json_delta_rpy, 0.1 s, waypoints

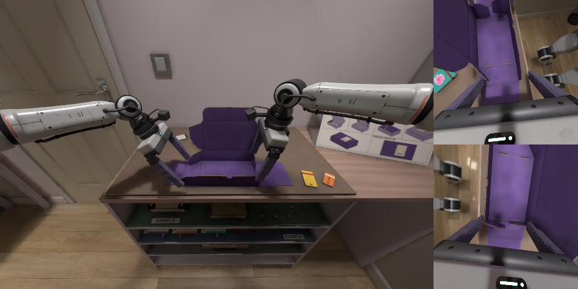R 544 -130 75, 9 14 -99, 100 -2 9, 121. L 526 134 58, -2 -50 -87, -100 -2 3, 128. Base. Camera 155 3 436, 81 2 -58, 3 -100 0

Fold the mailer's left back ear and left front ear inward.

{"right": {"position": {"x": -1.6, "y": -1.0, "z": -11.7}, "rotation": {"roll": -0.2, "pitch": 2.1, "yaw": -0.1}}, "left": {"position": {"x": 3.7, "y": -1.5, "z": -9.6}, "rotation": {"roll": 0.0, "pitch": -8.9, "yaw": 0.0}, "grip": 0.85}, "base": {"forward": -0.1, "left": -0.1, "turn_left": 0.0}}
